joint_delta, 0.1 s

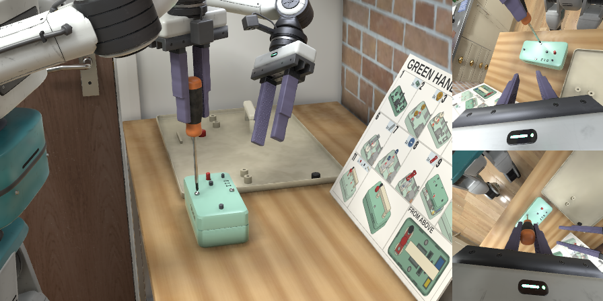R joints 106 -2 -85 81 -75 97 -50, 393 86 214, 0 1 -100, 70 71 1, 29. L joints 98 42 -104 69 140 -79 55, 517 156 145, -20 -62 -75, -62 68 -39, 46. Torso joints 381. Base. Camera 529 -1031 574, -7 93 -36, 100 6 -3

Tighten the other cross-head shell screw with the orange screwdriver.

R484493518493482522219472 B500500500
